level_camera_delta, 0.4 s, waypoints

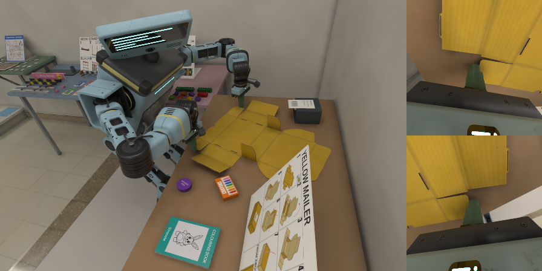R -125 697 803, 0 100 0, -61 0 -79, 0. L 125 697 1123, 0 100 0, -62 0 -79, 0. Base. Camera 720, -7 62 78, 99 12 0

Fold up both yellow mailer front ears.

R511464514500500500501 L488465485499500500501 B500500500
